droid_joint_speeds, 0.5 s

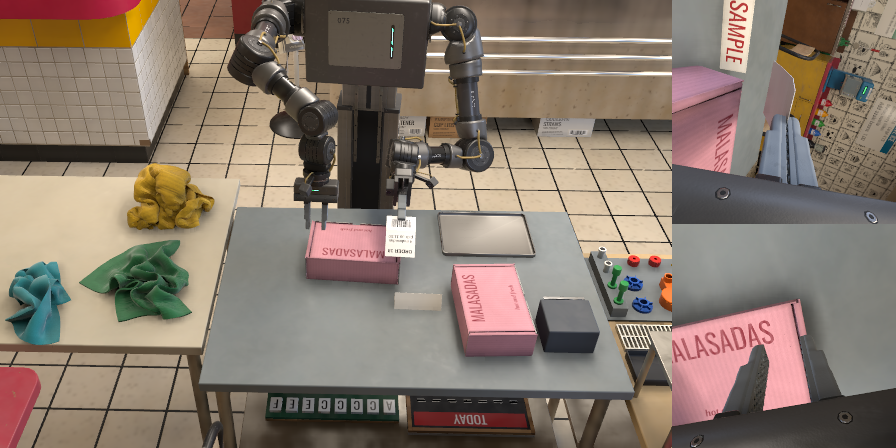R joints 97 4 -117 74 -62 2 -21, 629 -73 938, 21 0 -98, 4 -100 1, 30. L joints 23 16 -65 113 75 -50 -99, 576 146 943, 95 4 -31, 31 2 95, 0. Torso joints 781. Camera 2071 164 2092, -78 -10 -62, -13 99 0

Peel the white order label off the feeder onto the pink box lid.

[0.00, -0.01, 0.00, -0.01, 0.00, 0.00, 0.00, 0.73, -0.34, -0.70, 0.27, -0.27, -0.16, 0.41, -0.43, 1.00, 0.001]
